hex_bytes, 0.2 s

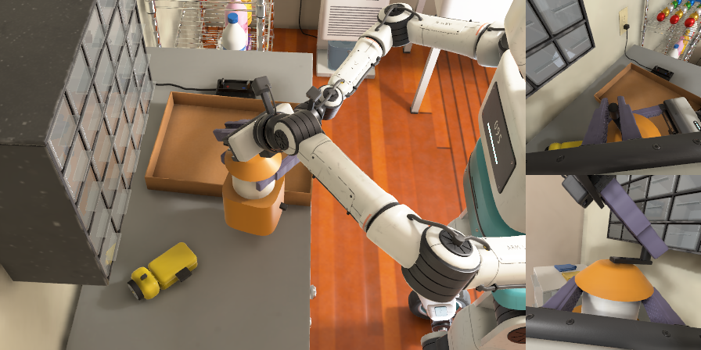R -36 977 745, -69 0 -72, -72 1 69, 88. L -71 909 788, -50 65 57, 75 0 66, 18. Camera 1215, 0 80 60, 100 0 0

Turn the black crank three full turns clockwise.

800800800800800800636815987822800800800DF9
